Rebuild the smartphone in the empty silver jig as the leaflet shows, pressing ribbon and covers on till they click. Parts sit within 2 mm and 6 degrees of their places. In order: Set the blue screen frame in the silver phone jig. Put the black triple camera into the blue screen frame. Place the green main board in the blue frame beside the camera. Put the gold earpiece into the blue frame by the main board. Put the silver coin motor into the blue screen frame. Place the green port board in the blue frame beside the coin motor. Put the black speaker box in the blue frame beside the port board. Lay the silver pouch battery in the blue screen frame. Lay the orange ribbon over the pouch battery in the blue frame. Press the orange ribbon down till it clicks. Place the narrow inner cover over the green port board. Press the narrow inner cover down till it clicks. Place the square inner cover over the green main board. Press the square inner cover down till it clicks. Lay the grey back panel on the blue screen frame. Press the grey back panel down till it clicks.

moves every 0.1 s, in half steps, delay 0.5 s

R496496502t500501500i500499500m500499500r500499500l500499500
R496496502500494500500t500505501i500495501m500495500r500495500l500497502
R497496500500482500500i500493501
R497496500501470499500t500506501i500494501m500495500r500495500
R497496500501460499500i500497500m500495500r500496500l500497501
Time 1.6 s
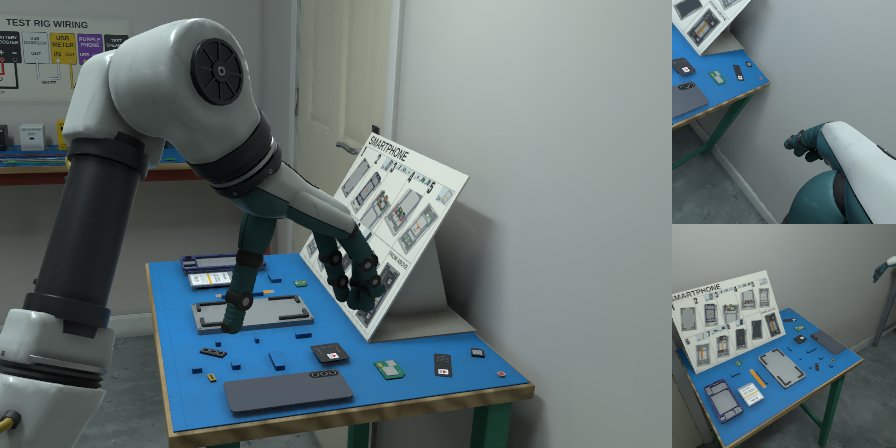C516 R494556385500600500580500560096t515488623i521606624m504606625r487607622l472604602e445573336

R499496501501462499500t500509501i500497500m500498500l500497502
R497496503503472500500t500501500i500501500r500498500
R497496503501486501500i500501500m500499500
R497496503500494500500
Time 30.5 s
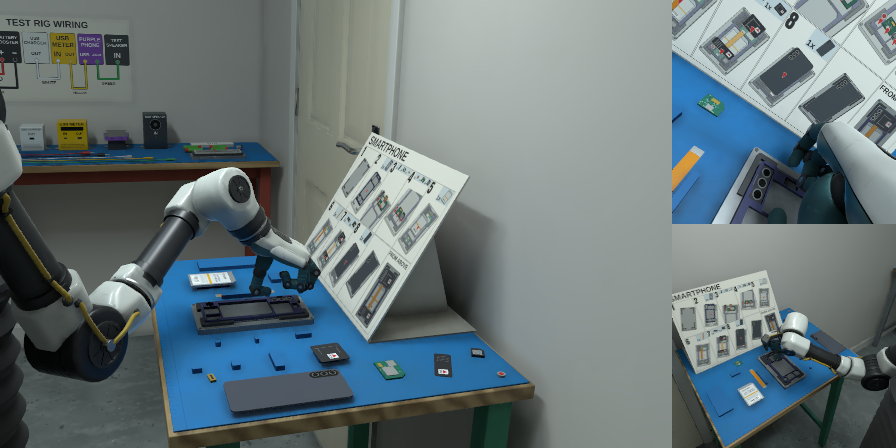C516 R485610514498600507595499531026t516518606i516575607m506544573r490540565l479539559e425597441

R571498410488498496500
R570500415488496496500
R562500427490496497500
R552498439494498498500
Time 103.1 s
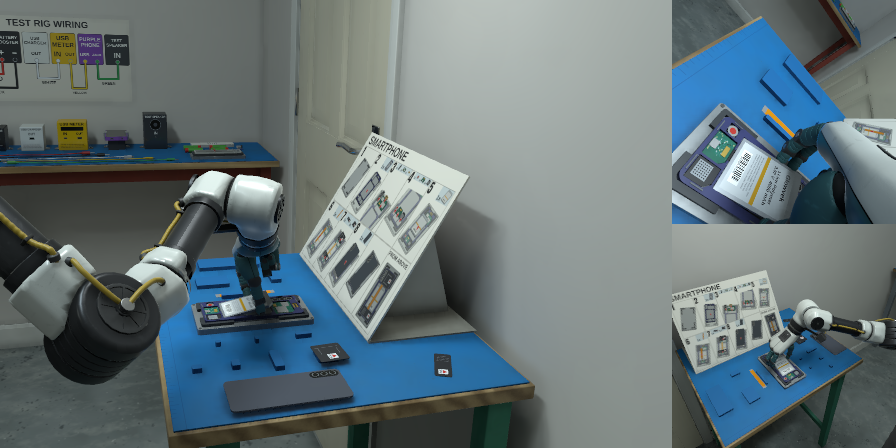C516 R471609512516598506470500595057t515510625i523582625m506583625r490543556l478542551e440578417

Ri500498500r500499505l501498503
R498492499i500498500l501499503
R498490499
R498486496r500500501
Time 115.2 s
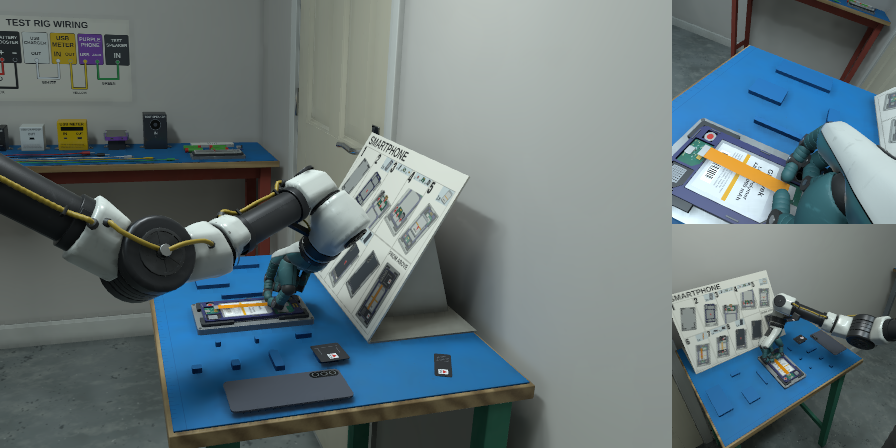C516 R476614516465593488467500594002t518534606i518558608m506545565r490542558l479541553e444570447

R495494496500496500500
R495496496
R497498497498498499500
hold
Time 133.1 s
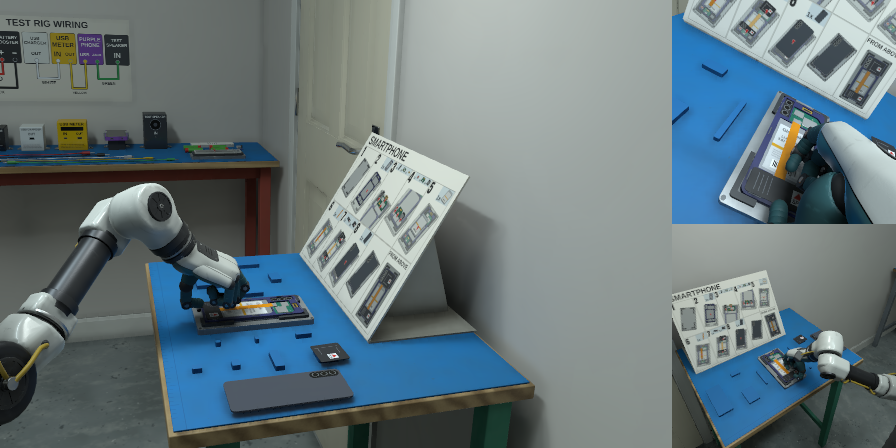C516 R454612506495598518596500529014t517527607i517567608m506544574r490540566l479539560e399602428

Rt500504500i500495500
Rt500504500i501494500
Rt500504500i501494500
Rt500503499i501495499
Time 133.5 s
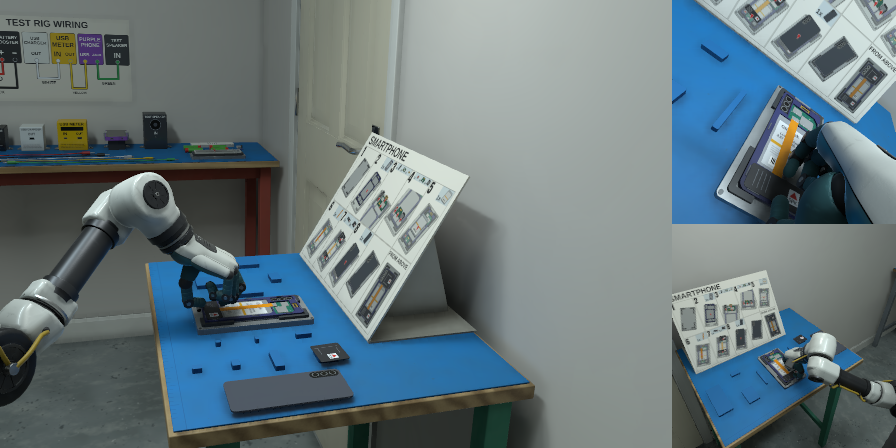C516 R454612505500600501596500529009t517529607i518561608m506544574r490540566l479539560e395601437

R497498500t500503499i500497499
R497502500t500503500
R498506499t500504500
R498510499t500504500
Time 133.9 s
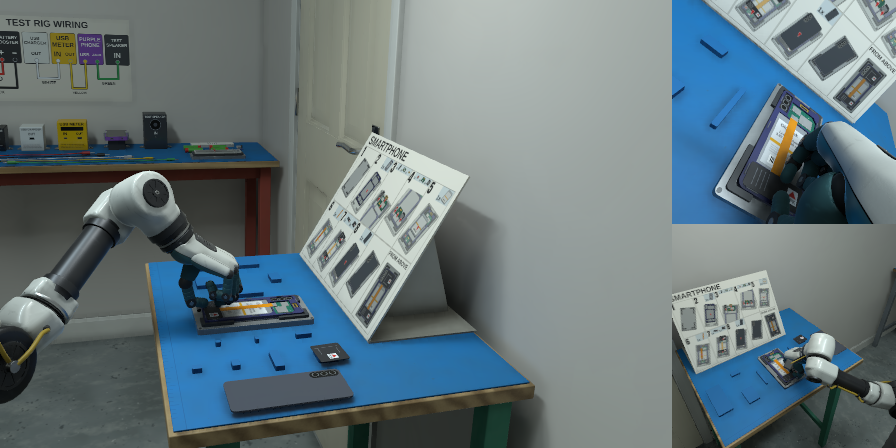C516 R454612505500600500596500529000t518533607i519554609m506544574r490540566l479539560e395601438

R498512499t500504500
R497514500t500504500
R497520500t500499500
R497524500t500501499i500498500m500500499r500500499l500500499
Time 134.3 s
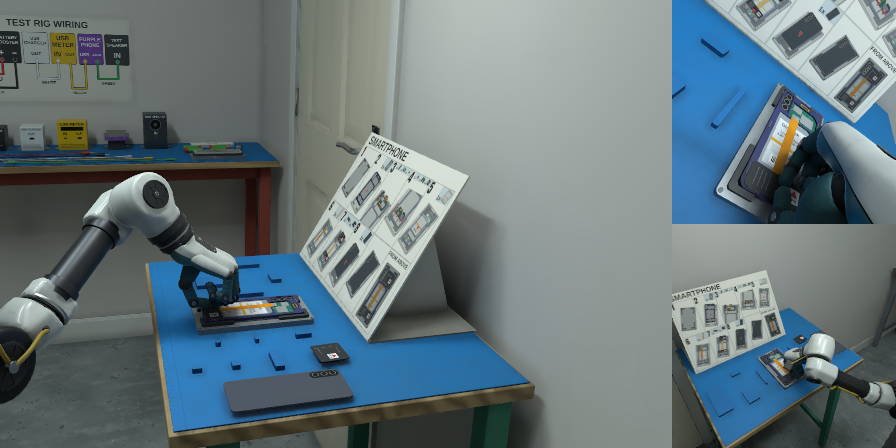C516 R454613505500600500596500529000t518537606i519551608m506544574r490540566l479539560e394601437

R497526500t501504498i501496499m500500497r500500497l500500497
R496526499t501506498i501495499l501500497
R494528501m500500497r500500497
Rm500500497r500500497l501501498
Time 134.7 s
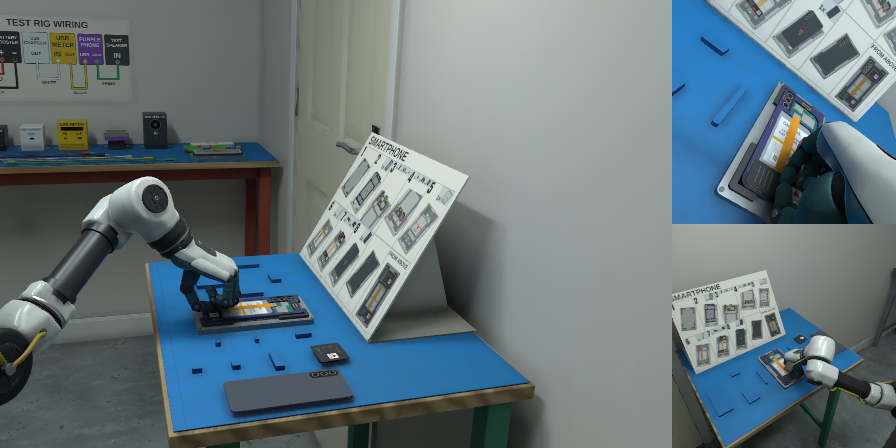C516 R455614505501600501596499528000t518540606i519552607m506544574r490540566l479539560e394602436

Rm500500497l500500498
Rm500500497r500500497l500500498
R494526501m500500497l500500498
R494516501m500500497r500501497l500501498
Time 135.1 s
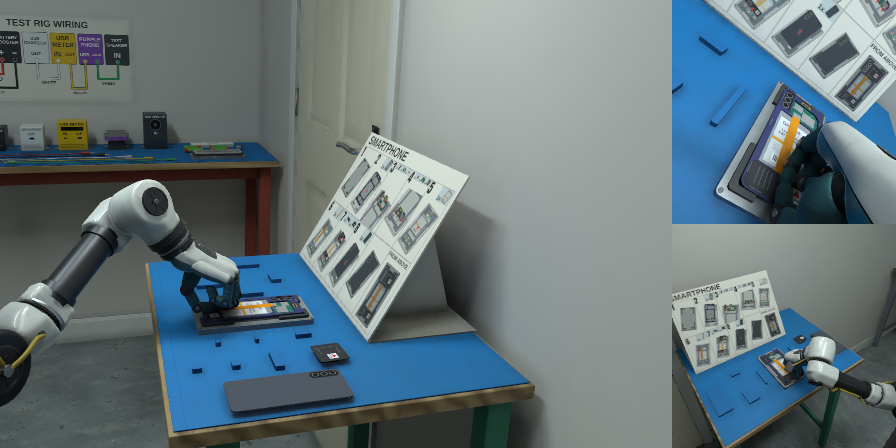C516 R455614505501600502596498528000t518540604i520551605m507544571r490540563l479539557e394602436

R494504501
R494494501496498502500m500500497r500501498l500501498
R494484501m500501498r500501498
R494480501m500501498
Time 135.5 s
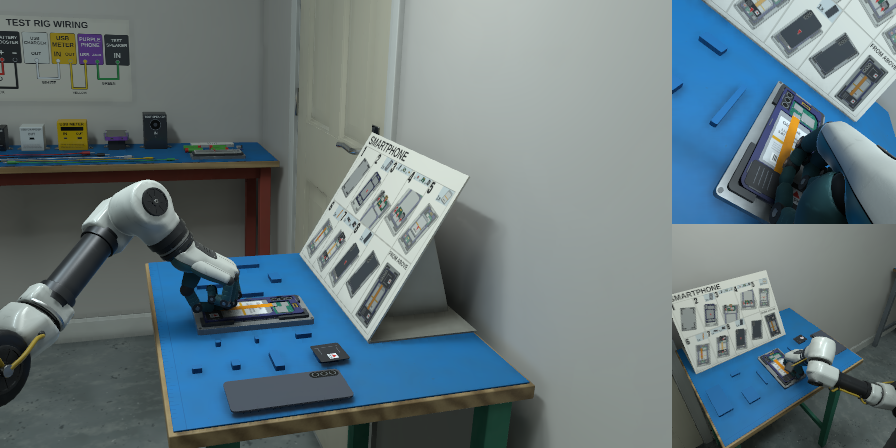C516 R455614505501600502596498528000t518540604i520551605m507544567r490540560l479540554e394602436

R496480499t500506497i500495497r499501499l500501499
R497488500r499501499
Rt501506497
hold
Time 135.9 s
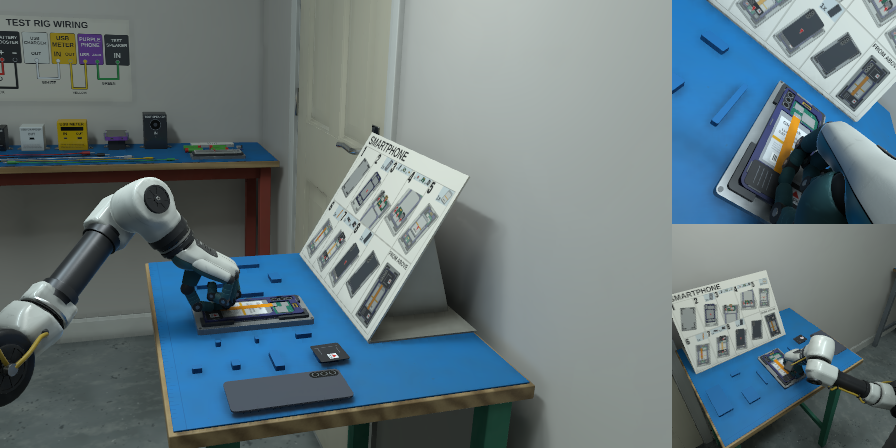C516 R455613505500600500596500529000t518540606i520550607m507544564r490541557l478541552e394602437

R497494500t501505498i501496498
R497490500t500496502i499506501m500499503r500499502l501499502
R503482503503496500500t498482504i497522504m500499504r500498507l501499503
R517476514504490501500t497476504i496528503m500500507r500499506l501498507
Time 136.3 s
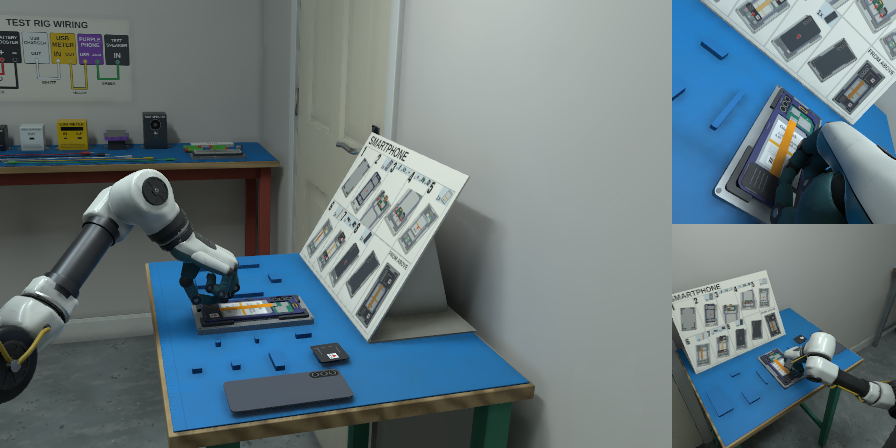C516 R454611505500600500596500529000t517540606i519550607m507545563r490542556l478542551e395601438

R528474520506486502500t498480501i497522501m500500506r500499503l501498506
R529480521506486502500t500489500m500500506r500500502l500499504
R520488516504490501500t500496499m500499505r500500502
R508492509l500500501
Rr500500502
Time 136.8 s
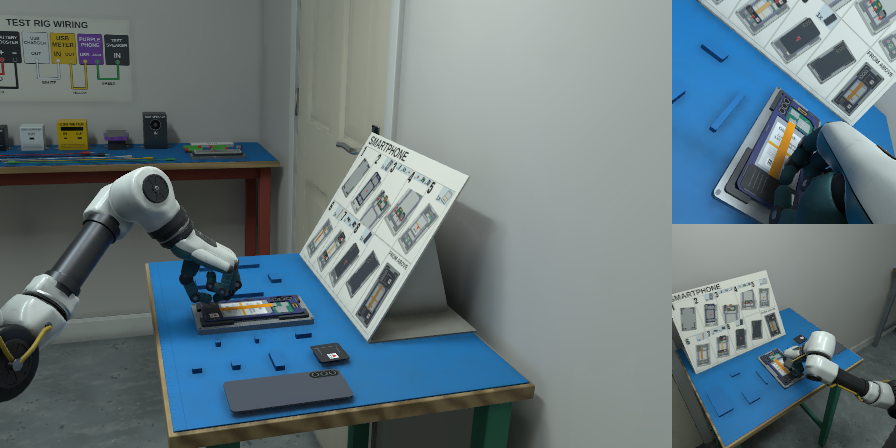C516 R455609506500600501595500531010t516529609i517564610m507544566r490541560l479541553e398600439

Rr500500502
hold
B500500498
B500500488
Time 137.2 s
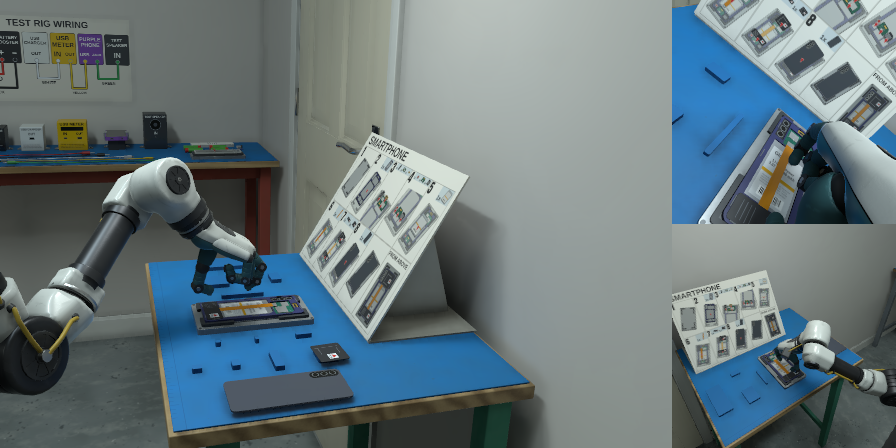C516 R461606510498600504592500539033t515514609i515580610m507543574r490541564l478539559e406598439

B500500472
R498498499502500501500 B501500456
B501500444
B501500436
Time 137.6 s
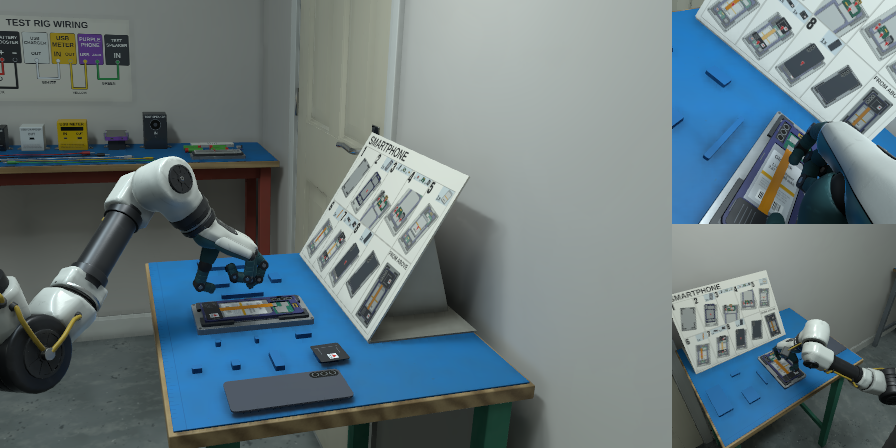C516 R461606510498600504592500539033t515514609i515580610m507543575r490540566l479539559e406598438

B500500433
B500500436
B501500445
B501500459
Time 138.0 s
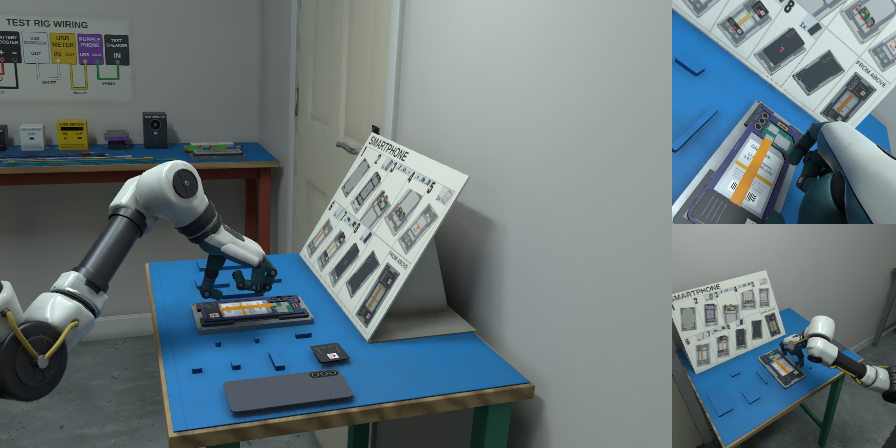C516 R468606498498600505595500530033t515514609i515580610m507543575r490541566l479539559e406598430

B500500476
hold
R497496501
hold
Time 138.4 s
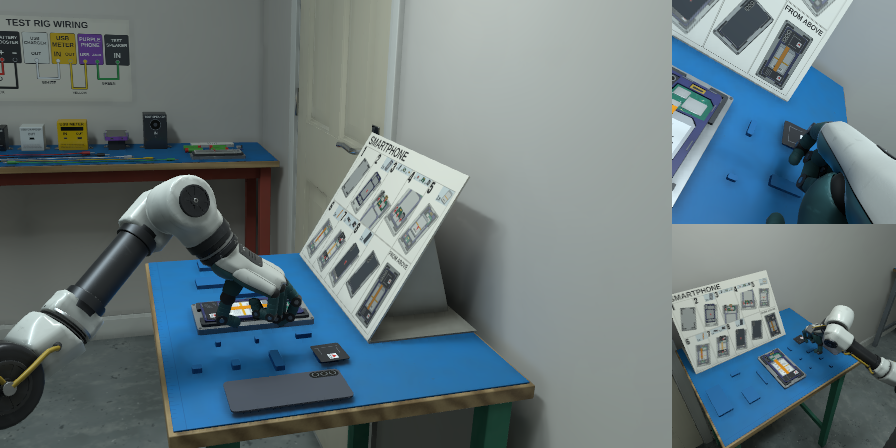C516 R478606471499600506599500511033t515514609i515580610m507543575r490541566l479539559e404598417

hold
hold
R513498504502496501500
R534502512506488500500
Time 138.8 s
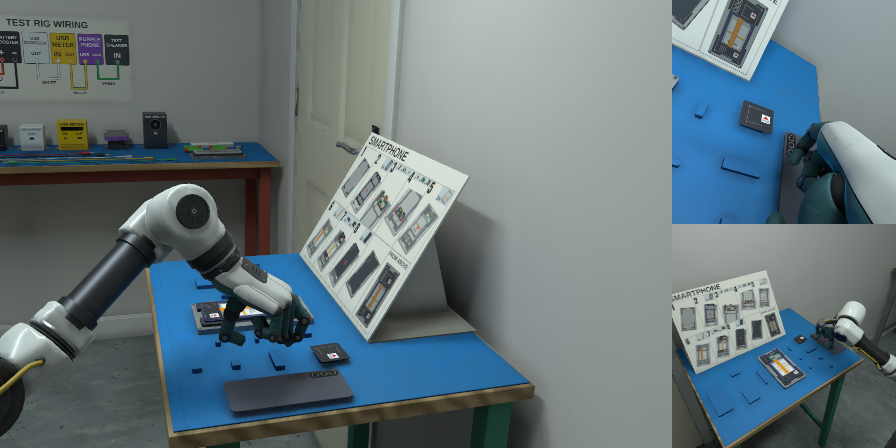C516 R480606463499600506600500505033t515514609i515580610m507543575r490541566l479539559e403598414

R559506520512474502500
R578508526516464501500
R578506524516464501500
R564506522514470503500
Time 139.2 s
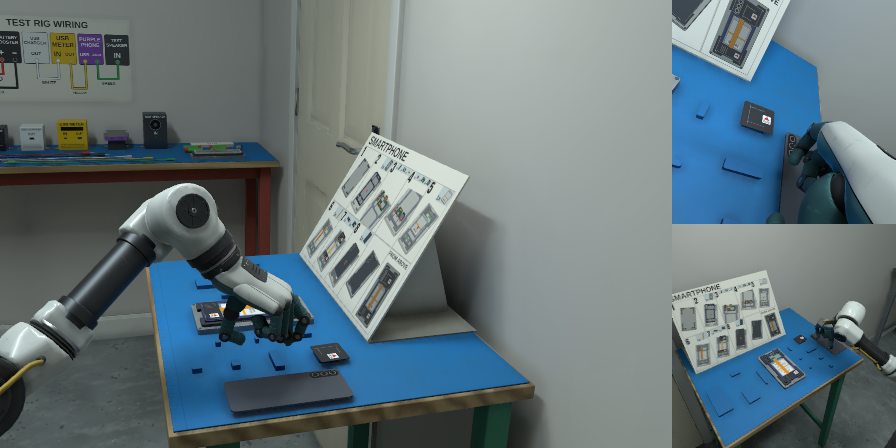C516 R480606463499600506600500505033t515514609i515580610m507543575r490541566l479539559e404598414

R543502517510482501500
R524498510506492500500
hold
hold
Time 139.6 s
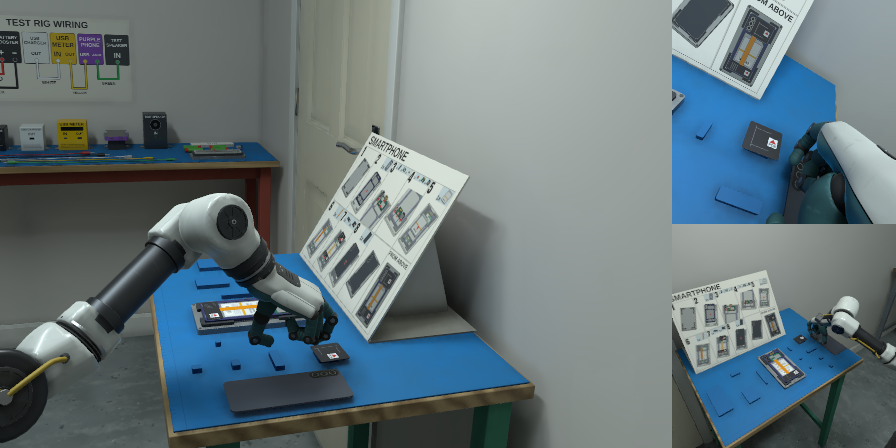C516 R494608468496599514597501525033t515514609i515580610m507543575r490541566l479539559e417591407

hold
hold
R501500517
R499506534
